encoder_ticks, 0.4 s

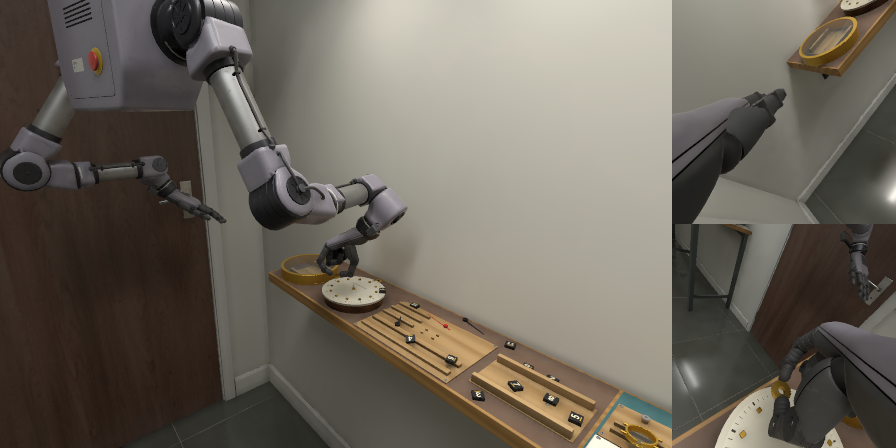R joints -5 28 95 69 -106 -94, 281 -331 76, -18 4 -98, -26 96 9, 8, tips 15 29 108, 22 60 110, 5 45 63, -12 43 56, -28 40 51. L joints -40 10 131 27 -58 -33, 241 239 108, 1 0 -100, -82 57 0, 29, tips 56 -104 75, 30 -143 96, 5 -153 102, -20 -145 97, -44 -123 85. Torso joints 660. Base. Camera -418 -856 466, 77 58 -28, 60 -80 0
1996,2371,3128,2830,848,974,8,15,29,108,22,60,110,5,45,63,-12,43,56,-28,40,51,1598,2163,3538,2357,1383,1668,29,56,-104,75,30,-143,96,5,-153,102,-20,-145,97,-44,-123,85,660,0,0,2048

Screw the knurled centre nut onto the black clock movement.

2138,2314,2920,2736,830,873,0,17,37,105,21,53,106,5,45,63,-12,43,56,-28,40,51,1598,2164,3537,2358,1383,1669,29,55,-104,75,30,-143,97,5,-153,103,-20,-145,97,-44,-123,85,661,0,0,2048
